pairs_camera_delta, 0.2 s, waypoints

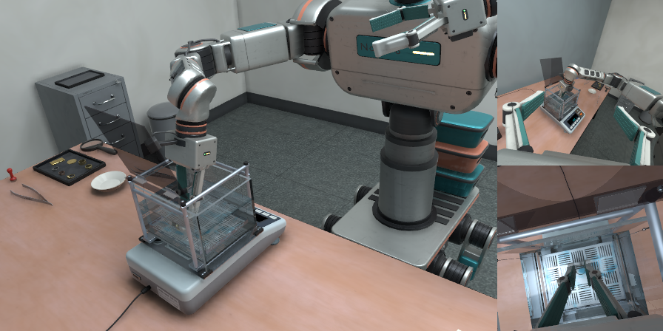R -131 104 981, -7 94 32, -75 -26 61, 20. L 226 -235 825, -90 24 36, 19 -52 83, 144. Camera 714, -10 -86 -50

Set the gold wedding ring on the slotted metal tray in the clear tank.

R: position x=+2 y=+13 z=+7 rotation rx=+0.0 ry=+0.0 rz=+0.0 grip=-6 | L: position x=+0 y=+0 z=+0
